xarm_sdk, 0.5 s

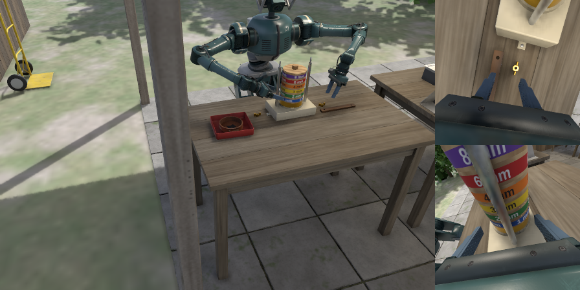R 424 -111 129, -1 91 -42, 100 0 -2, 110. L 453 209 90, 0 -30 -96, -100 0 0, 51. Base. Camera 1970 -870 1014, -78 21 -59, 27 96 -2
right.set_servo_cartesian([423.8, -111.4, 129.2, -176.9, -65.0, 87.0])
right.set_gripper_position(848)
left.set_servo_cartesian([453.3, 209.3, 89.5, -180.0, -17.2, -89.8])
left.set_gripper_position(391)
base.move(0.0, 0.0, 0.0)

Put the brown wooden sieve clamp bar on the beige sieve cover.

right.set_servo_cartesian([423.8, -111.2, 129.4, -176.8, -65.0, 87.0])
right.set_gripper_position(850)
left.set_servo_cartesian([486.0, 247.9, 42.9, -180.1, -0.7, -89.9])
base.move(-0.1, -0.1, 0.0)
